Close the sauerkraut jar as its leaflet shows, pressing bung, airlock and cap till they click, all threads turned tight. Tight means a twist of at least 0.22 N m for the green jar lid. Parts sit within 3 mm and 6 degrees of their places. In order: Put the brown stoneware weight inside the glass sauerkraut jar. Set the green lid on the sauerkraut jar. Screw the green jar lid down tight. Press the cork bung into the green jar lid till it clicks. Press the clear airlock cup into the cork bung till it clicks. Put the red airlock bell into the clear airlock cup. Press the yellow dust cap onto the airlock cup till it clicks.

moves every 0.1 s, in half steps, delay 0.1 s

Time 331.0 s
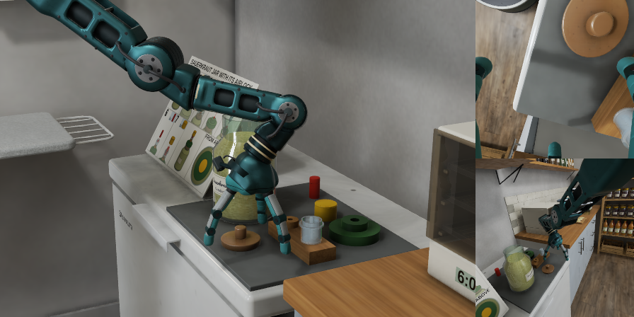C518 R505650585500600500597500526148t500416653i573542653m427542653e460571601

hold
R507500504501504496500t500506500i495497500m505497500
R518498509504512493500t500512500i490494500m510494500
R533494522508524488500i490494500m510494500
R548488535511536482500t500509500i491495500m509495500
R550484543511548482500t500506500i491495500m509495500
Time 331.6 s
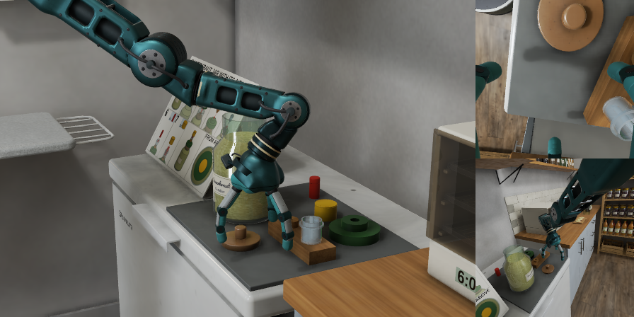C518 R510649588507600503599492513128t500427653i563536653m437536653e462569600

R543482547510554486500t500505500i491495500m509495500
R532484549509558492500t500505500i491495500m509495500
R518488545508560500500t500507500i491495500m509495500
R506496537507560504500t500508500i491495500m510495500
R497502532507560504500t500508500i490494500m510494500
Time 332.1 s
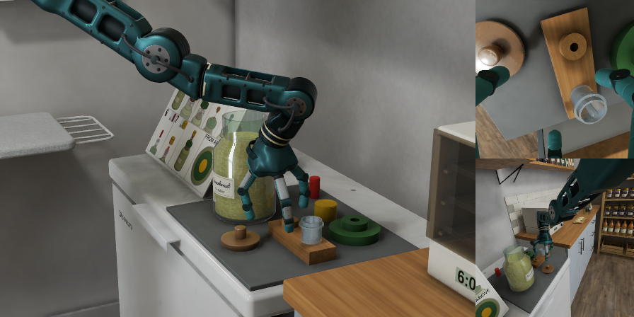C518 R519645601517599504591486461103t500437653i550529653m450529653e463567602

R486506527507560506500t500508500i490494500m510494500
R478506521505558505500t500508500i490494500m510494500
R469504514504558507500t500508500i490494500m510494500
R460500507506560508500t500508500i489494500m511494500
R453496503506560510500t500511500i489494500m511494500
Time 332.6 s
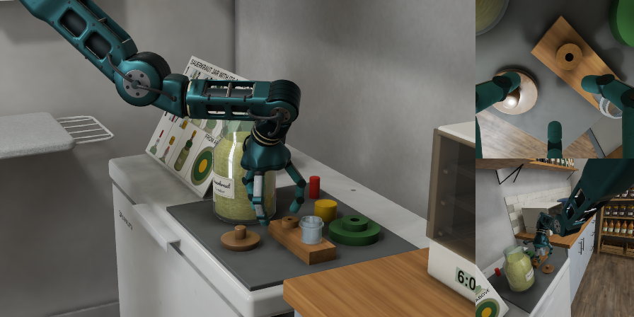C518 R514646607512599500557493418072t500449653i536521653m464521653e454579603

R446492499503560511500t500512500i490494500m510494500
R448490500503554511500t500512500i495497500m505497500
R453494503503548511500t500513500i496498500m504498500
R467500505502536509500t500506498i492496497m508496497
R482506503500520506500t500519493i475486487m524486487
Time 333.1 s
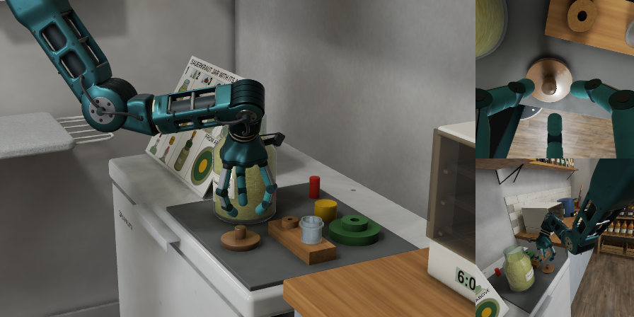C518 R500645608502600500510500401044t500467653i525515653m475514653e438592604

R494508500501510504500t500504500i500500499m499500500
Rt500510497i491495496m509495496
R500502500500500500500t500495503i513508506m487508506
hold
Rt500495503
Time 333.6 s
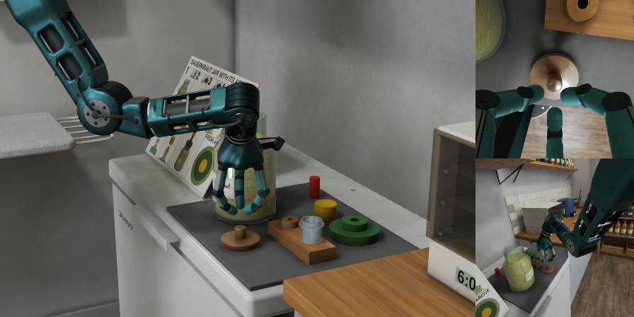C518 R499646608500600500503500400025t500476650i517510650m483510650e435593604

R499506502
R499518502
R498532499
R498544499
R500542500
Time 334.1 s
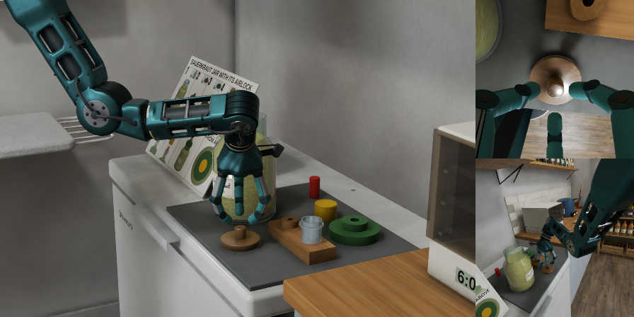C518 R499651608500600500504500400038t500472653i524514652m476514652e435593604

R500530500
R500516500
hold
hold
Rt500501500
Rt500507500i495497500m505497500
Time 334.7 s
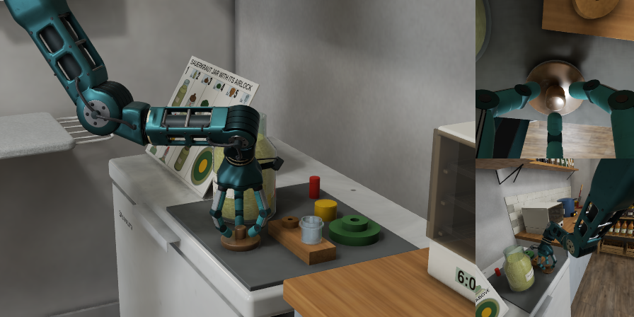C518 R499657608500600500504500400038t500472653i524514652m476514652e435593604

Rt500512500i491495500m510494500
Rt500506500i495497500m505497500
Rt500506497i492496497m508496497
Rt500512494i484491492m515491492
Rt500514494i483490491m516491491
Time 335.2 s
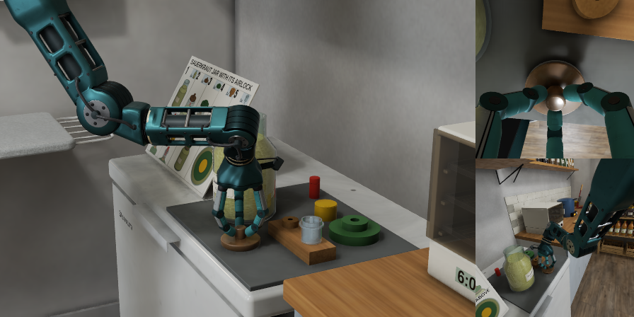C518 R499657608500600500504500400021t500482652i517510652m484509651e435593604

R500494500
R500486500
R502466501501506498500t500512494
R504442501502514499500i484491491m515491492
R506418502504520499500t500513494
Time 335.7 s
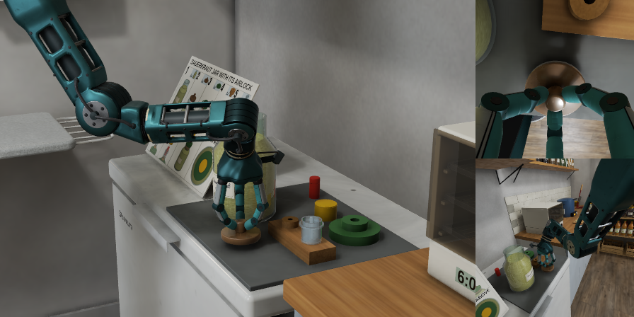C518 R499651608501600501500501400018t500483652i516509651m485509651e434594604

R509400505507526498500t500515492i482489489m518490489
R512394510507528498500t500516491i480488487m520488487
R513392514507528498500t500517491i479488487
R512394522507528498500
R511396528504526499500
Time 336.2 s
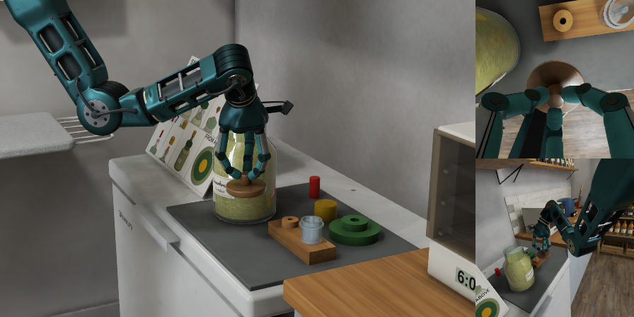C518 R502624611504600506476507403017t500484651i515509651m485508651e435593604

R511400536504526499500
R508402544504526499500
R504414557502526501500
R501426571500526500500
R494444586499524504500
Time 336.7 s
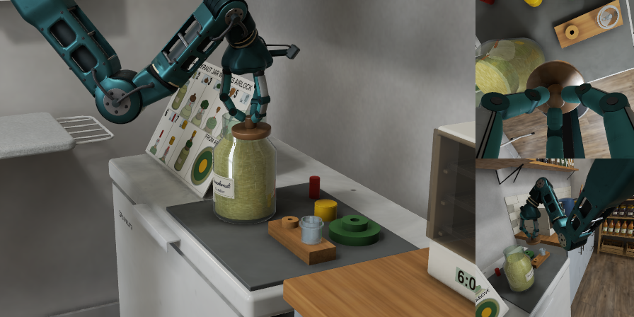C518 R504599623506600507453509412017t500484651i515509651m485508651e443588607

R489466599496524505500
R487488596494522507500
R486510587491520508500
R488520563494516507500
R495522534497510503500
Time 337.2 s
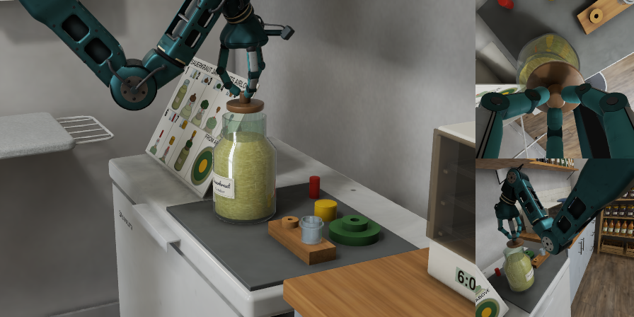C518 R501595647502600501436502423017t500484651i515509651m485508651e446586623

R499514512498504501500
hold
hold
R498500499
hold
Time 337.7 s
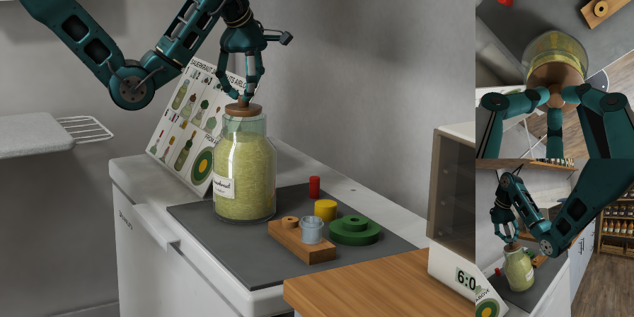C518 R501597650501600500434500425017t500484651i515509651m485508651e444587626

hold
R500500500
R500506500499500498500
R500516500497500495500
R499526502497500495500
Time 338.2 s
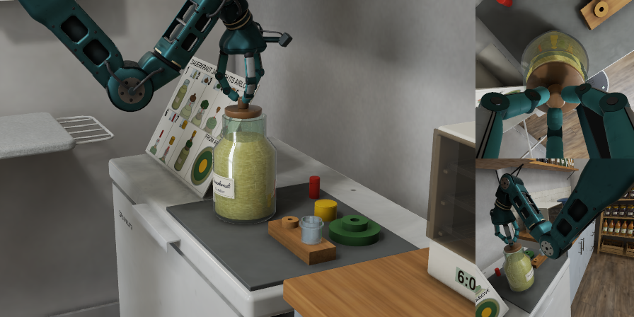C518 R501599650502600499434500425017t500484651i515509651m485508651e443587626

R499532502
R500534500499500498500
R500532500
R500526500
R500520500
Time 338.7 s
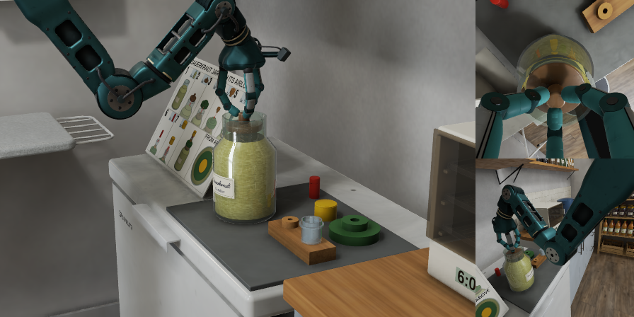C518 R501607650504600497434501425017t500484651i515509651m485508651e438591625

R500512500
R498506499
hold
hold
Rt500512494i484492491m515492491
R498496499t500503499i495497498m505497498
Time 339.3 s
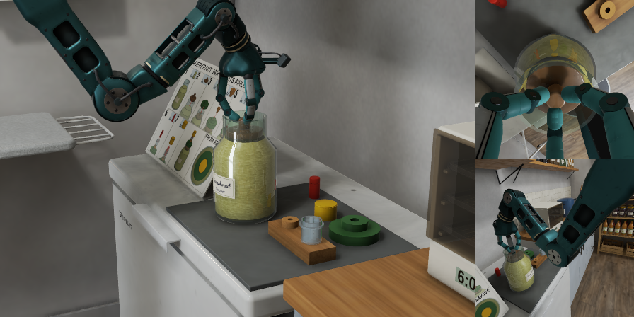C518 R501610650504600498434501425017t500484651i515509651m485508651e436592625

Rt500499500i501500500m499500500
R500494500500500500500t500499500i501501500m499501500
R500490500t500498500i501501500m499501500
R500484500t500497500i502501500m498501500
R500470500t500496500m497502500
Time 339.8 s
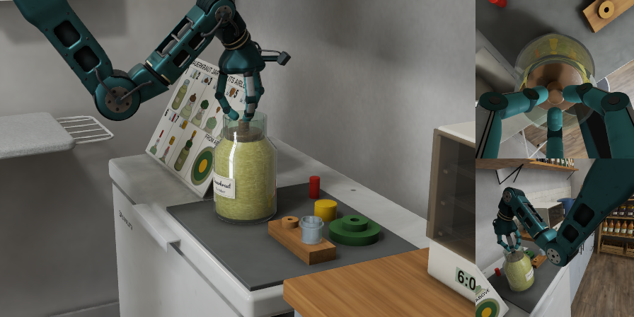C518 R501608650504600497434500425021t500482652i517510651m484509651e437592625

R500458500i502501501m497502501
R500460500t500497501i502501501
R500470500m498501501
R500484500
hold
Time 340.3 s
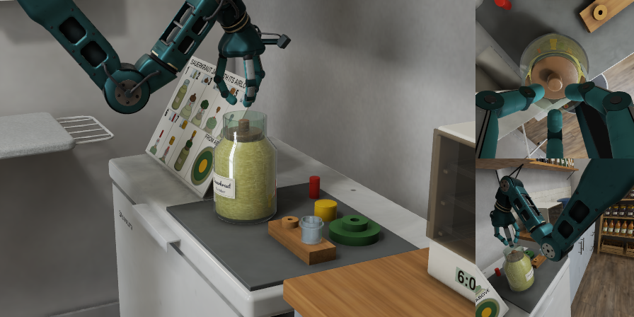C518 R501599650504600497434501425029t500477653i519511652m481511652e442589626

hold
R500500500
hold
B500500496
B500500489
B500500480
B500500472
